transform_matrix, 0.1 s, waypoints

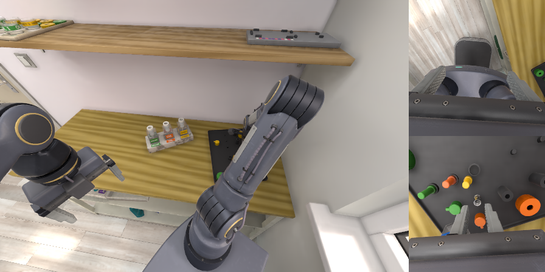R 127 -573 73, 0 0 -100, 38 -93 0, 28. L 308 -25 369, 0 0 -100, 0 -100 0, 110. Base. Head -54 47. Camera 18 -66 730, 40 -55 -74, -81 -59 0
right matrix: 0.926 0.379 -0.001 0.127 0.379 -0.925 0.004 -0.573 0.000 -0.004 -1.000 0.073; gripper: 0.028
left matrix: 1.000 0.000 -0.001 0.308 0.000 -1.000 0.001 -0.025 -0.001 -0.001 -1.000 0.369; gripper: 0.110
base: 0.000 0.000 0.000
head: -0.941 0.827

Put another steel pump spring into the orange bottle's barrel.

right matrix: 0.928 0.373 -0.003 0.129 0.373 -0.928 0.001 -0.572 -0.003 -0.002 -1.000 0.055
left matrix: 1.000 0.000 -0.001 0.307 0.000 -1.000 0.000 -0.025 -0.001 0.000 -1.000 0.369
head: -0.939 0.827
